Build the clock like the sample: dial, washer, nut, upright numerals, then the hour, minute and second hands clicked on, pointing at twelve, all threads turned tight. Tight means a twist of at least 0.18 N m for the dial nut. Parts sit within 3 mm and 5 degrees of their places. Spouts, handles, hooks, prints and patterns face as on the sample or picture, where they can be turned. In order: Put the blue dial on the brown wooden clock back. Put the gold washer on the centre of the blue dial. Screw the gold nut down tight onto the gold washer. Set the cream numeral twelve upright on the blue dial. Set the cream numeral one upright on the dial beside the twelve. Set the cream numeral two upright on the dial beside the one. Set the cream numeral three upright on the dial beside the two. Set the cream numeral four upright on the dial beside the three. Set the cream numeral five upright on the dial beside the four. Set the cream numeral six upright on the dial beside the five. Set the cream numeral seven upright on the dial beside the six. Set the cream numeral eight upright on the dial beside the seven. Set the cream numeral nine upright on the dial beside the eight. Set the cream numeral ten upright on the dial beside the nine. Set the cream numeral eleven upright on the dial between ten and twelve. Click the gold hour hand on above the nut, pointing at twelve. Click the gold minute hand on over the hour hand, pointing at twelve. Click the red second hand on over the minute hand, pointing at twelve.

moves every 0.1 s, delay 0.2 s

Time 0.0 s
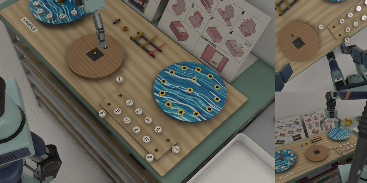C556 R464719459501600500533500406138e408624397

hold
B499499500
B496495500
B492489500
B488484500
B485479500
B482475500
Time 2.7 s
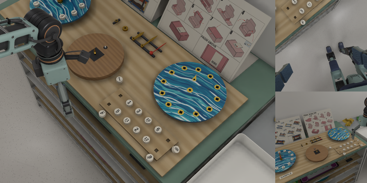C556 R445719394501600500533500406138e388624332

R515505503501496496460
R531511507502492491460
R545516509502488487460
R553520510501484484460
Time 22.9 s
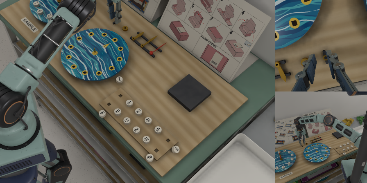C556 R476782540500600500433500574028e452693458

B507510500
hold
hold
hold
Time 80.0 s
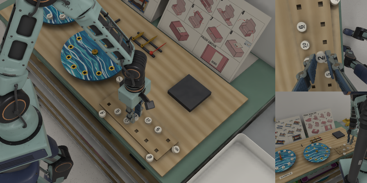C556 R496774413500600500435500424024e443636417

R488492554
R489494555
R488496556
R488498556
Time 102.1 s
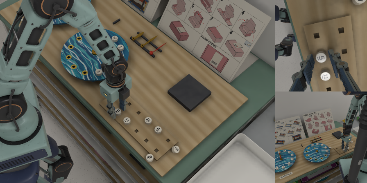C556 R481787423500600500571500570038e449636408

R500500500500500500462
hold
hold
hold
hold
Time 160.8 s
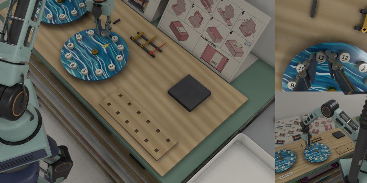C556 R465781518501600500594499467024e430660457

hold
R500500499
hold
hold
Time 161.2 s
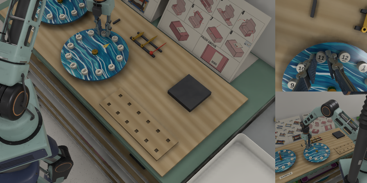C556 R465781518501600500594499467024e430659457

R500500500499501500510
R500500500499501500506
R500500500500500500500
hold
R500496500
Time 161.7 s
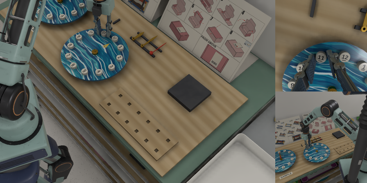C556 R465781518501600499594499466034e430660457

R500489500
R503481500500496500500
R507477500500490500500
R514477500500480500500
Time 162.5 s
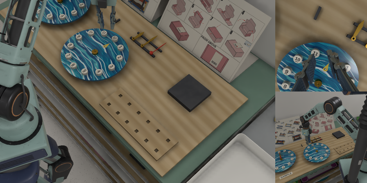C556 R471769518501600500600499495030e433655452

R534504498500458500500
R532510499500459500500
R530517499501459500500
R524523499501465501500
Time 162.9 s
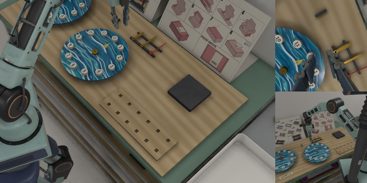C556 R485768517501600500585500553030e445660450

R515527499500475500500
R507525500500485499500
R502519500
R501511499
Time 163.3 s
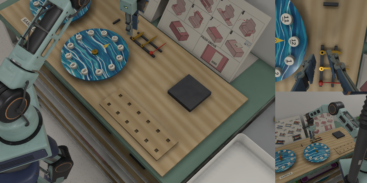C556 R496777516500600500548500588030e455669449

R500505499
hold
hold
hold
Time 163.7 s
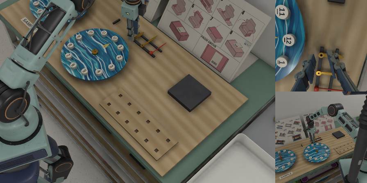C556 R496782516501600500543500590030e456671450

R501505500500500501494
R502509499
R501510499
R500509500
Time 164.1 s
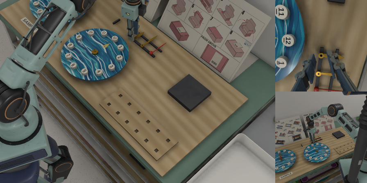C556 R496784516500600500543500590026e456672450

R500505500500499500500
hold
hold
R500501500500500500476
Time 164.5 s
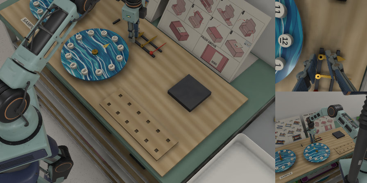C556 R496786516500600500542500591024e457674451

hold
hold
hold
hold
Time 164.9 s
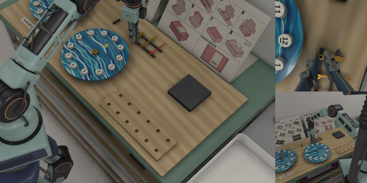C556 R496786516500600500542500591014e457674451

hold
R500500500
R500496500
R499489500
R496479497
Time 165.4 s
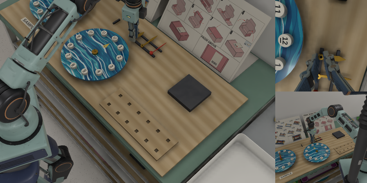C556 R496786516500600500542500591013e457674451

R489471493
R475467486
R462469478
R453477472
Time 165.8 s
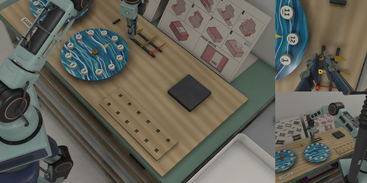C556 R494778515500600501543499591013e455667448

R450486470e471462480
R449494469e471468482
R451499470
R458507475
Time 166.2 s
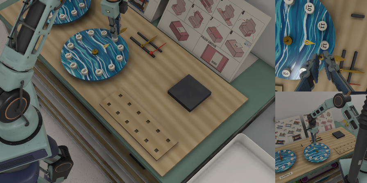C556 R475768504500600501543499590013e444649439

R471512482
R485512491
R495508497
R500504500
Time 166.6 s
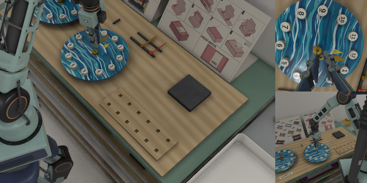C556 R458771493500600501543499590013e435641434

hold
hold
R500500500
hold
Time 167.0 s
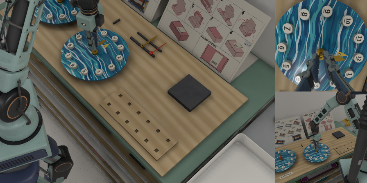C556 R456773493500600500543500590013e436641434

hold
R500501499
R500505499
R500508499
R500508500
R500507500
R500505500
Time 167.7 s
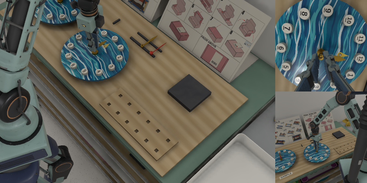C556 R456775492500600500543500590013e436642435

R500504500
R500504500
R500504500
hold
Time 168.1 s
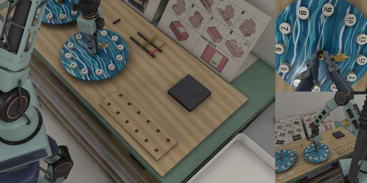C556 R456777492500600500543500590013e437643436

hold
hold
R499505500
R499509500
R499513500
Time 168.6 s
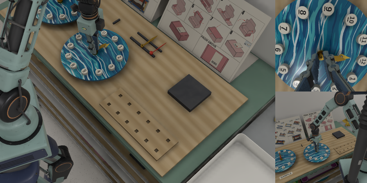C556 R456778492500600500543500590013e437644437

R499516499
R499516499
R499514499
R500508499
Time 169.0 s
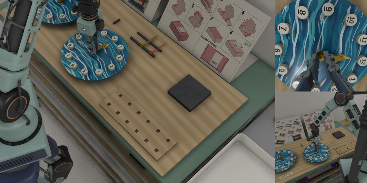C556 R456779493501600501543499590013e437644437

R500501500
R500500500
hold
hold
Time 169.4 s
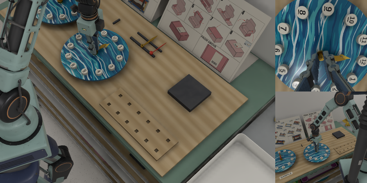C556 R456779493500600501543499590013e437644437

R500500500499500500517
hold
hold
hold
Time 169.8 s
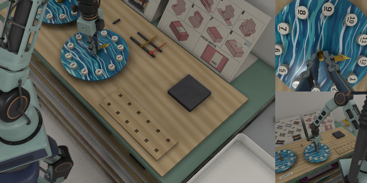C556 R456779493500600500543500590013e437644437

hold
hold
R500496500
R500489500
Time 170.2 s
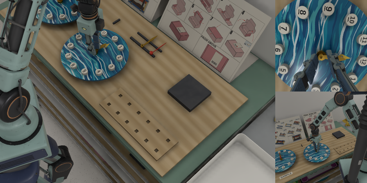C556 R456778492500600500543500590029e437644437

R506482502
R516477505
R532479509
R548485514
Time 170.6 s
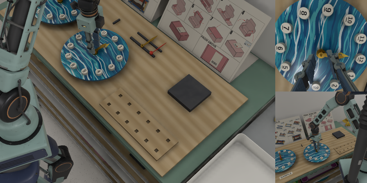C556 R457774493500600500543500590030e436642435

R558493517500501500500
R563500519e528526513
R561509518e529532516
R561517518e531539517
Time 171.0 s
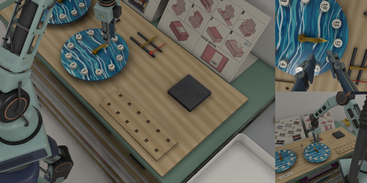C556 R476767498500600500543500590030e444646435

R549524514e527539515
R533529509e520533512
R516527505501500499500e511522508
R505521502
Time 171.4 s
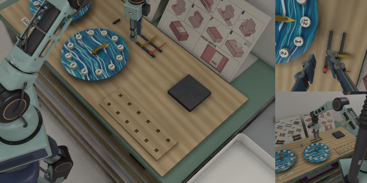C556 R501773505499600499543501590030e457663442

R501513501
hold
hold
R499500500
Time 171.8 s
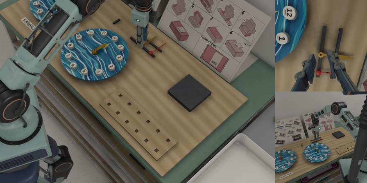C556 R506782506500600500543500590030e461670445

hold
hold
R500505499500500500494
R500509499
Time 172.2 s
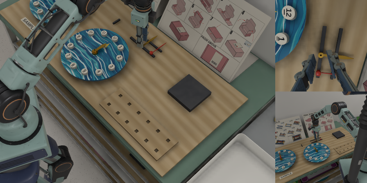C556 R505782506500600500543500590030e461670445

R501511499
R500509500
hold
hold
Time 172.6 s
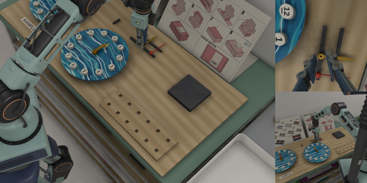C556 R506786506500600500543500590024e461671445

R500502500
hold
R500502500500500501476
hold
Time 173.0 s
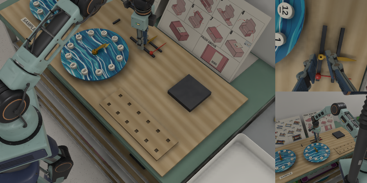C556 R506786506501600500543500590024e461671446

hold
R499502499
hold
hold
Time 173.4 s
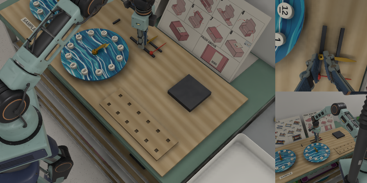C556 R506786506500600500543500590013e462672445

R499501499
R499496499
R499490499
R494478499
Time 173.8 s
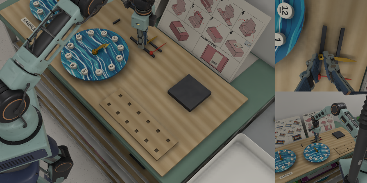C556 R505786506500600500543500590013e462672445

R486470496
R469467492
R453470487
R442477484
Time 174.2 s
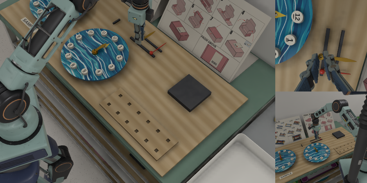C556 R501776505500600501543499590013e459665443

R438485483
R439494483
R441501483e469478492
R451508486e476486497
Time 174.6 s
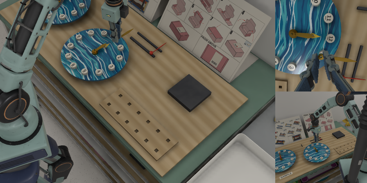C556 R476768498500600501543499590013e446647436

R463512490
R481512494
R494508498500501500500
hold
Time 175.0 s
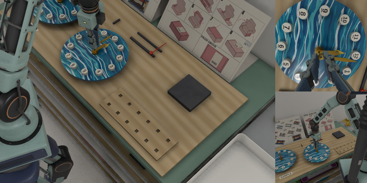C556 R457771493500600500543500590013e435641434

R500501501500500500500
hold
hold
R501500499500498500500
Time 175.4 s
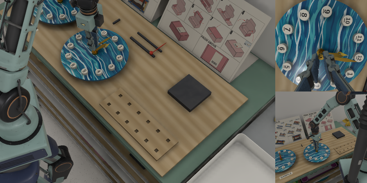C556 R456773493500600500544500590013e435641435

R501501499500497500500
R501503499
R500504500
R500504500
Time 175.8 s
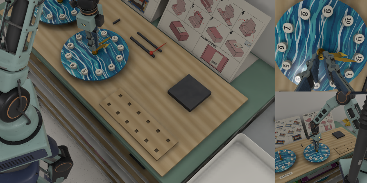C556 R456773493500600500542500591013e435641435

R500504500
R500503500
R500503500
R500504500
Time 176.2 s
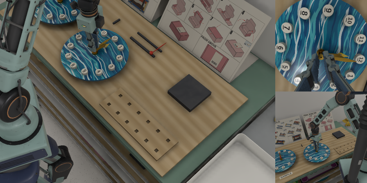C556 R456775492500600500542500591013e436642435

R500504500
hold
hold
R500505500
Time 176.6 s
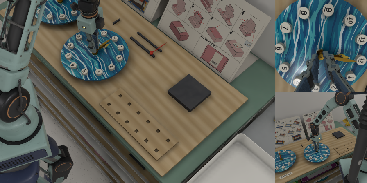C556 R456776493500600500542500591013e436643436

R500509499
R500513499
R500516499
R500516499
R500514499
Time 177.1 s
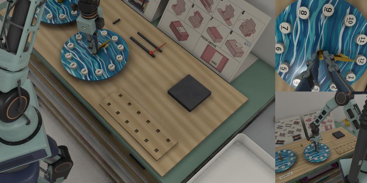C556 R456777493500600501542499591013e437643437

R500507499
R500501500
R500500500
hold
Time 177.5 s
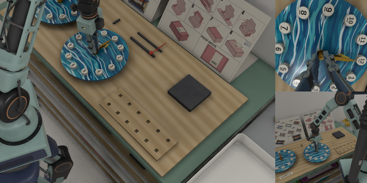C556 R456777493501600501542499591013e436643437

hold
R500499500499500500517
hold
hold
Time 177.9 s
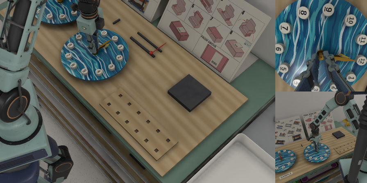C556 R456777493500600501542499591013e436643436

R501501500
hold
hold
R500497500
